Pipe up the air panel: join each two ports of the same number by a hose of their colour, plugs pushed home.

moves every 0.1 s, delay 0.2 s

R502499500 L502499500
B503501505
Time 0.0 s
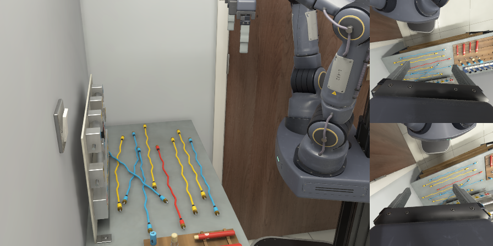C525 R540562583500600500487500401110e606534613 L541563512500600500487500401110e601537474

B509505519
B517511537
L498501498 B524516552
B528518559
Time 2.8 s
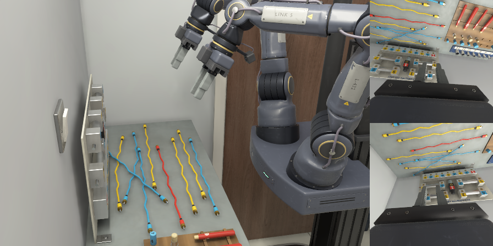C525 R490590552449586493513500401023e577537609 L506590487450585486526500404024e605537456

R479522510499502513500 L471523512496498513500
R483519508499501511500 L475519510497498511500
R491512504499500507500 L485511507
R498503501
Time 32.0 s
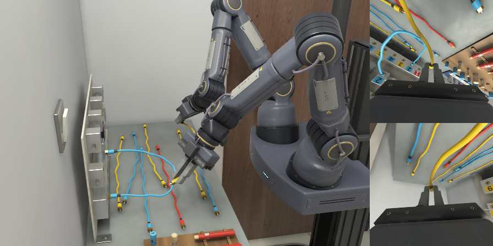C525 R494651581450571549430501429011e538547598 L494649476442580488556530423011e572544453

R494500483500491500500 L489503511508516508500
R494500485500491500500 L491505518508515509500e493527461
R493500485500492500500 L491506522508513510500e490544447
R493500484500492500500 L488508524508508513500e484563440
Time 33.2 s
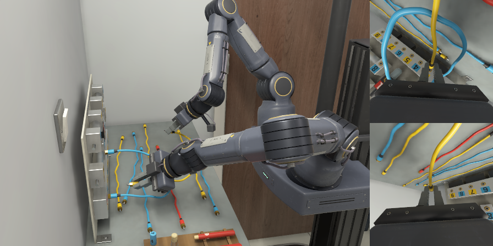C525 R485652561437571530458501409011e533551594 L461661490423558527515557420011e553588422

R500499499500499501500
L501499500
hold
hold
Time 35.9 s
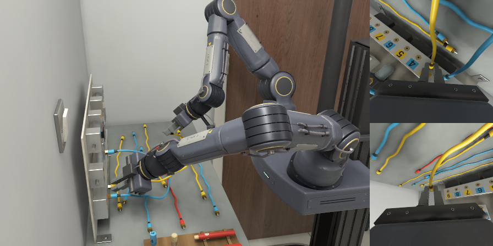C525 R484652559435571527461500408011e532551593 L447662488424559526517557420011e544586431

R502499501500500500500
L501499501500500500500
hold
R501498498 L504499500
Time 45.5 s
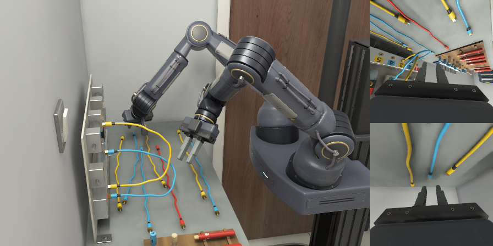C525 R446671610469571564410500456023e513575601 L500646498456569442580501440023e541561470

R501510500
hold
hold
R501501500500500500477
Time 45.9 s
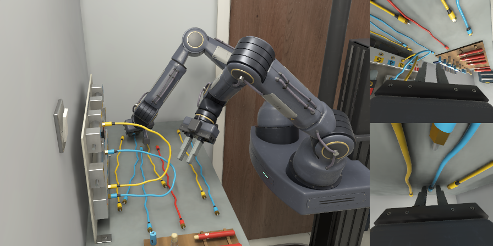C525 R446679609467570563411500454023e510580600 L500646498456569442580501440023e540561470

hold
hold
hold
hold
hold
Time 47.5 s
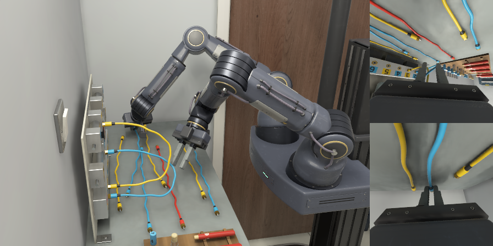C525 R446674621475570566406500465011e512578604 L491660510459570442582500442023e529573482

R502484509500503500500 L455518506500496500500e486530514
R501491504 L453513501501495500500e488529510
R501497501 L454509497501494501500e490528511
R501503498 L457504494500492501500e492527514
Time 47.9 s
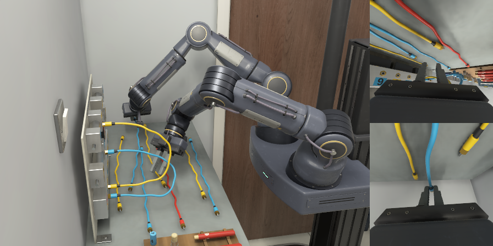C525 R446668625479571568405500470011e514575606 L475668514462571440584499446023e524583487

R501510496500499500500 L462500493500490500500
R500517494 L470498493501491500500
R500520494500498500500e491515499 L481498495501493501500
R501512495 L491498497
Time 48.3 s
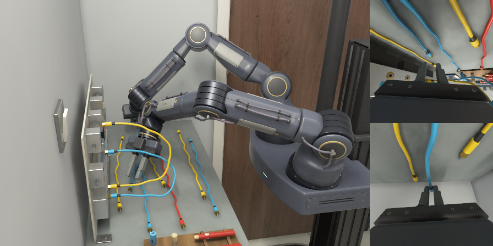C525 R446672624479571567405500469011e513578605 L456670511472571435591499459023e520597495

R502504498
R501499499
hold
hold
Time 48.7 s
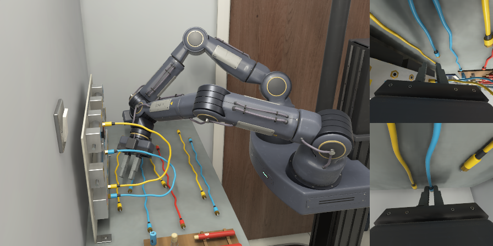C525 R445676623478571567405500468011e512580606 L453670511473571435592500462023e520599497

hold
L506503497500498500500
L510508495500497500500
L508513495
L503514498
L501516499
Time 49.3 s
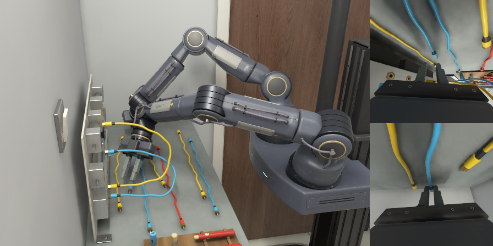C525 R445676623478571567405500468011e512580606 L455671510475571434593500464023e520599496

L501516499
L501510499
hold
L501501500
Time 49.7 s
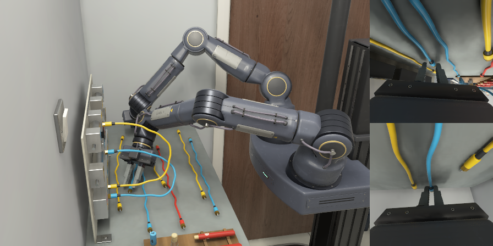C525 R445676623478571567405500468010e512580606 L455678509475571434593500464023e519603497

L501501500500500500476
hold
hold
hold
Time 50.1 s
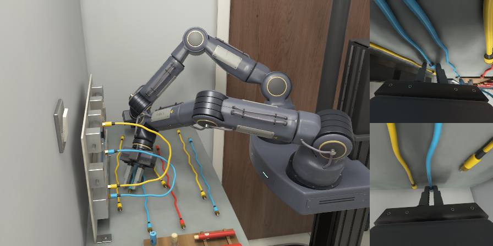C525 R445676623478571567405500468010e511580606 L455679509475570434593500465023e519603497

hold
hold
hold
hold
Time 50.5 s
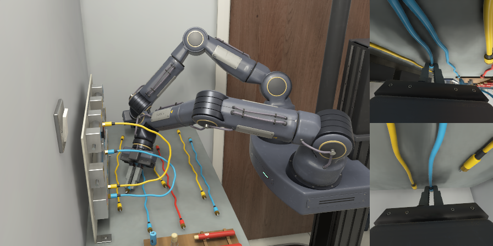C525 R445676623478571567405500468010e511580606 L455679509475570434593500465010e519603498

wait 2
R503491500 L504490499
R507483501 L507478500e501487492
R513477501 L513469501
R519475501500499501500 L519470502500501500500
R525471498495495501500 L528480504500505500500
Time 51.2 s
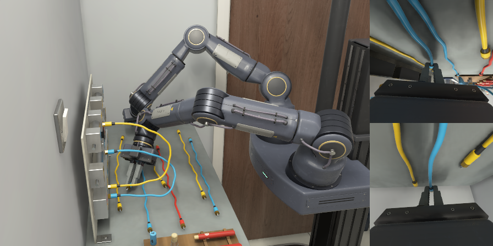C525 R447671624478571567405500468010e515575607 L457673510475571434593500464010e520597495

R530468494490489502500 L536492505500509500500
R533466489487486502500 L540498506500511500500
R533465483486486502500 L539499506500511500500e506483489
R532465478486486502500 L537499504500510500500e505487489
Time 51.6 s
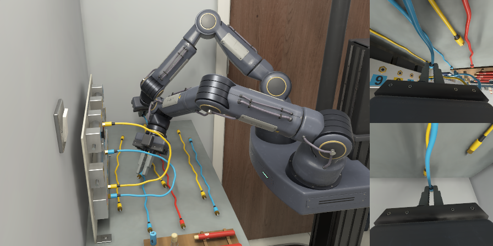C525 R458659622469576557410494458010e532558613 L470666512468571437589500455010e523585489

R530467475487487501500 L535499501500509499500
R526470472487487501500 L533498497500508499500
R523474468486486501500 L532498495500508500500
R517481464485485501500 L529497492500507500500
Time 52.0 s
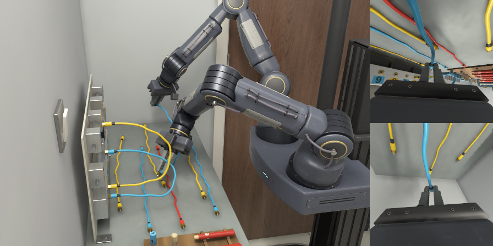C525 R471645613458584534420482443011e555545616 L485666514459571442582500442010e526579485

R511488460485486501500 L526497490500506500500
R504497457486486502500 L522497487500505500500
R500505453486486502500 L519496485500505500500e506491485
R497514450486486502500 L516495484500505500500e506492483
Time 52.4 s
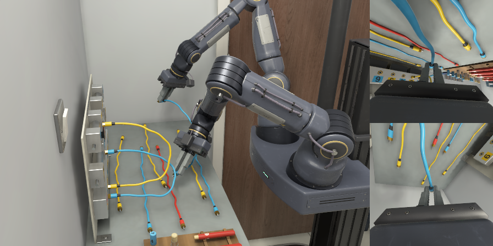C525 R477638600452587510431470434011e565541616 L496665511454570446576500435010e529574482

R495520448486486502500 L514496482500505500500
R495524448487486504500 L511496481500504500500
R497526450488487506500 L509495480500503500500
R500526450488487507500 L507495480500503500500
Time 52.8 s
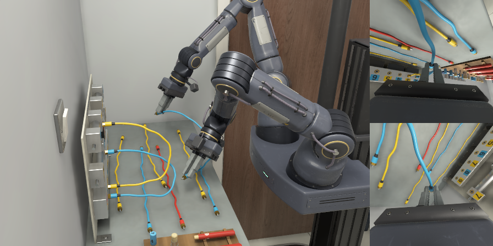C525 R476645576451584478449452429011e555546619 L503663503449570451570500428010e533569473

R503525450488487507500 L506495480500503500500
R505523450489489509500 L505494479499503500500
R507522448490490512500 L503494478499503500500
R507519448491491515500 L502495476500502500500
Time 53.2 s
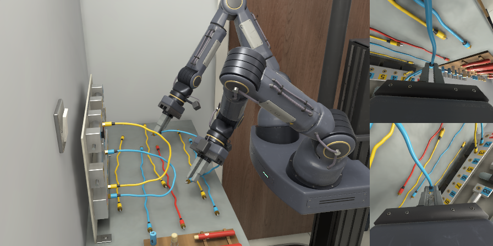C525 R475656555449573454469435431011e538550608 L506661495447570453567500425010e538565466

R507519450490492515500 L502494477500502500500
R507518450488494514500 L501494478500502500500
R506518448486494513500 L500494478500502500500
R502515447485495510500 L499494478500502500500
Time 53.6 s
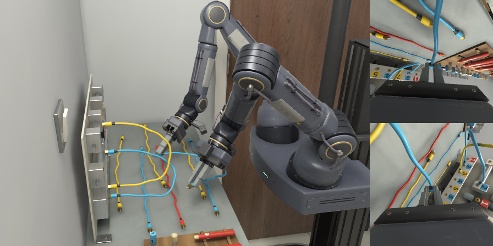C525 R478666533443554438492422438011e520562589 L506659485445570455564500423010e545560457

R497513446484496508500 L499494478500502500500
R483501458489498504500 L499494479
R466489474e499504492 L498494480500501500500e519495484
R456481482e504493497 L498494481500502500500
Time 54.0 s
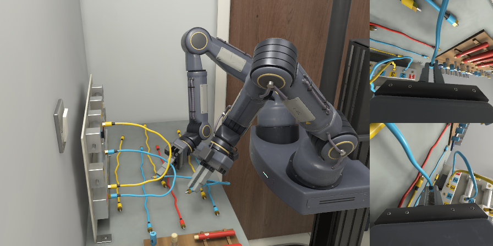C525 R478672513441534426506411454011e509578580 L506657476444570456562500421010e551557452

R456481485e503495500 L499495482
R461483488e501498500 L498495483500501500500
R469486490e500501499 L498496484500501500500
R483492494 L499497490
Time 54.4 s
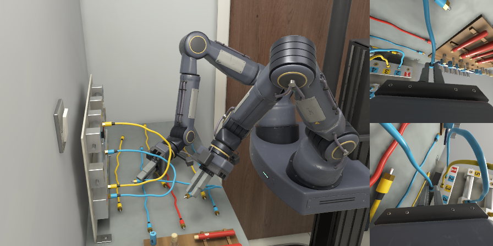C525 R462667503442531425507410458011e510578578 L505655468443570458560500420010e559555446

hold
R501499501
hold
hold
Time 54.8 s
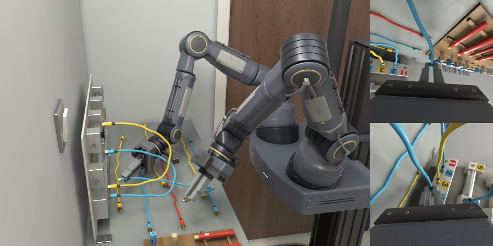C525 R453663500442531425507410458011e510578578 L504654463443571458559500419010e564553444

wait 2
L501499501
R501500502
L501499501
hold
R501499500
hold
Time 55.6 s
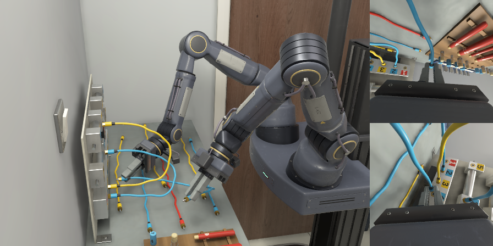C525 R453663501442531425507410458011e510578578 L504654463443571458559500419010e563553444

hold
R496498500499500501500
R489495500499500502500
R486495500
R488497500
R489498499500501501500
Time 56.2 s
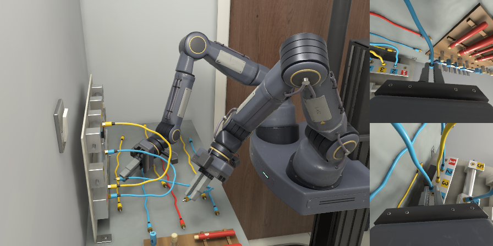C525 R451662500441529425508409458011e509579579 L504654463443571458559500419010e563553444

R488498499500502501500
R486497499499502501500
R481497499499503502500
R481496499
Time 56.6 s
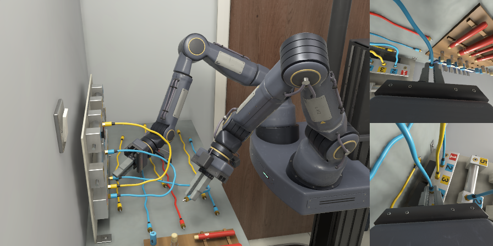C525 R446662500441529425509410458011e508580579 L504654463443570458559500419010e563553444

R484496500
hold
hold
R493498500499502502500
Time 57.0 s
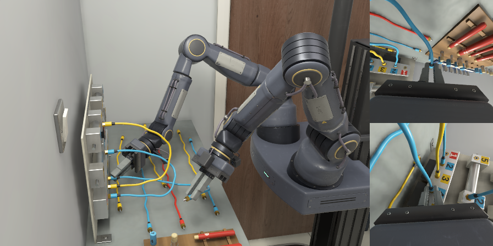C525 R445662500441529425508410458011e508581579 L504654464443570458559500419010e563553444

R500499500499500501512
R502499500
hold
hold
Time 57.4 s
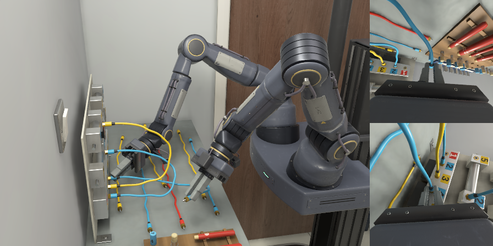C525 R445662500442529424509409459011e508581580 L504654463443571458559500419010e563553444

R504499501 L500496501500501500500
R517499506e504491498 L491487504500504500500
R530499510500500500500 L481476506500508500500
R533501513 L473465508500511500500
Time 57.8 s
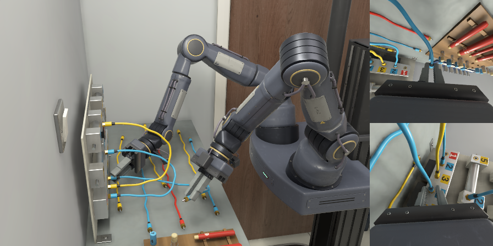C525 R445662500441528424509409459023e508581580 L503654463443571458559500419011e564553444

R530506515500500499500 L467460509500513500500
R534511516 L464459511500514500500
R541514516 L463459511500515500500
R546517517500499500500e497506501 L462459510500515501500
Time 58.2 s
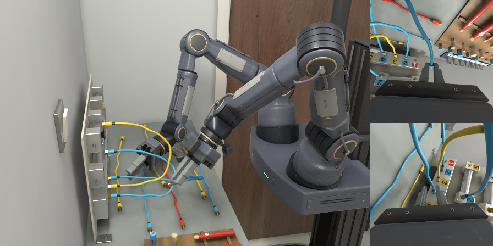C525 R459664506441529424508409459023e510577582 L491639467437571469544500410011e574547446

R545515516501500500500 L462462508500514501500
R543509516506503501500 L460466506500512500500
R540502517511505502500 L460472504500510500500
R537499517515506503500 L464483500
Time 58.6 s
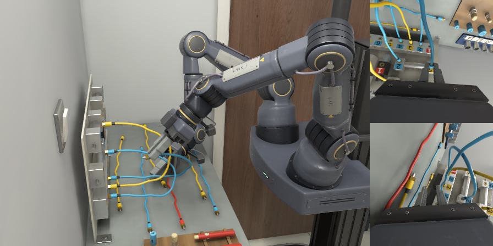C525 R476670512441530425508410458023e509578582 L476624470432571481527500404011e576546446

R530498516515507503500 L472494497e478514495
R519498510510505502500 L484499498
hold
R501499500
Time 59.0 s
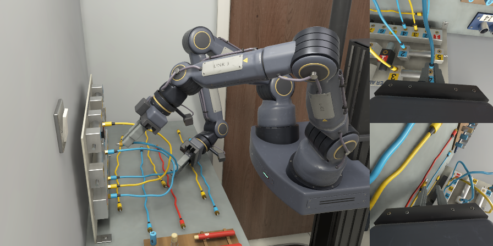C525 R492670520434541437507420441023e513572575 L460616471431571488518500402011e568551444

hold
L501499500
hold
L500499500
L494496499500501500500
L487494498
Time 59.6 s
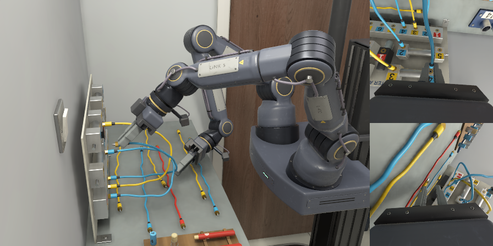C525 R493670520433542439506421439023e514571573 L459616470431571487518500402011e567552444

L487496497
L490499499
L490498498499500502500
L489498498
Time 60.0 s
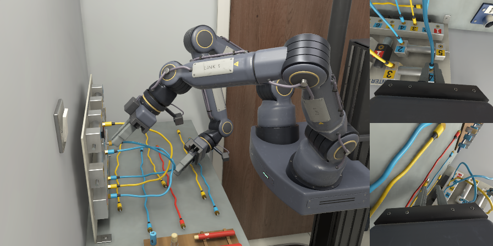C525 R493670520433542439506421439023e514571573 L454615469431571488517500402011e564554443

L487498498500500503500
L484498497
L484498496499501504500
hold
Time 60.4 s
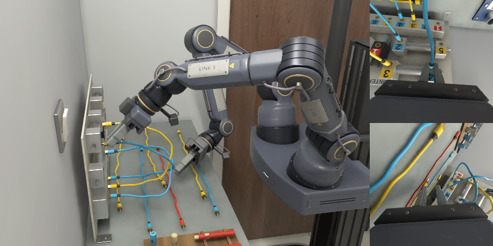C525 R494670520433542439506421439023e514571573 L452615469430571488518500402011e560556444

hold
L487498497
L487498497
L486498497
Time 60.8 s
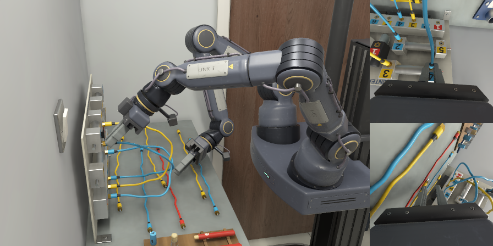C525 R494670520433542439506421439023e514572573 L451615469430571488517500401011e560556444

L484498496
L483498496
L483498496500500505500
L483498496
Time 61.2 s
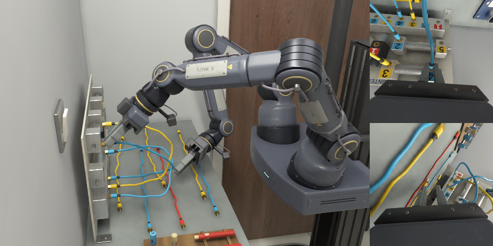C525 R494670520433542439506421439023e514572573 L450615469430571488517500401011e560556444

hold
hold
hold
L494498499499500502500
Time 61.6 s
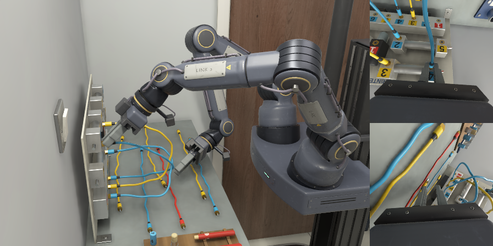C525 R494670520433542439506421439023e514572573 L449615468430570488517500402011e559557444

L500499500499500501512
L502499501500500501500
hold
hold
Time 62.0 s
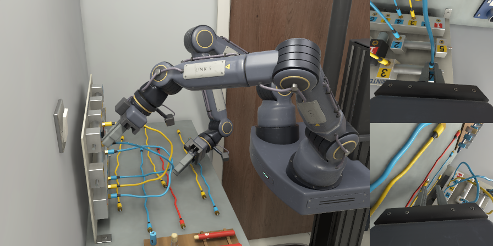C525 R493670520433542439506421439023e514572574 L449615468430570487517500402011e560556444

R502499501501501500500 L505498501
R503499504502507501500 L520497504
R505500508504513502500 L535497507500500500500e524486498
R507500512507516502500 L539495507
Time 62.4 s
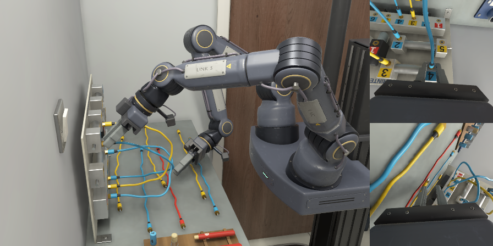C525 R493670521430543443504422437023e514571572 L452615469430570488517500402023e563554444

R506500515508517501500 L535495505500499499500
R505499518509517500500 L534500504500493499500
R504499520509517499500 L539507503500486499500
R503498523509516498500 L542515501500483499500
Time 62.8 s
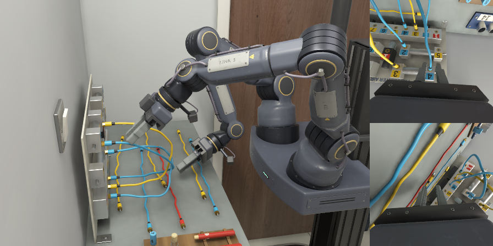C525 R495670526419546463491428431023e516571564 L466613471430570486519500402023e572549444

R502498526510516496500 L543522500500481499500
R501496527510516495500 L542528500500481500500
R499495529509516494500 L540534501500481500500
R496494532509515493500 L539539500500481499500e477507503
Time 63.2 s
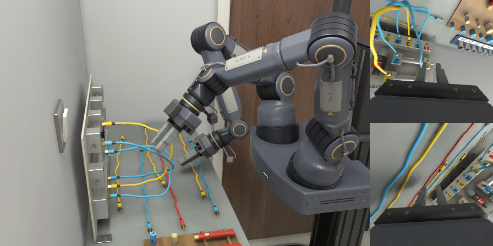C525 R496670536416553490471440425023e520567560 L484621471436571469544500410023e578544449

R494494533509515492500 L537540500500481499500
R493494534509514491500 L534542499500481500500
R491493536509514491500 L532544499500481500500
R489494537509514491500 L528545499500480500500
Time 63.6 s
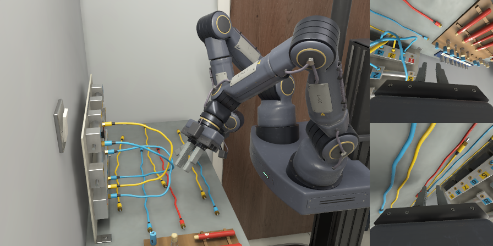C525 R494667549423562516449454427023e525560565 L500638471448571453567499426023e570546451

R488495535509514490500 L523542498500481500500
R486495535509514489500 L517540497500481500500
R484496532508513489500 L510535497500481500500
R483499530508513489500 L501530496500481501500e470530506
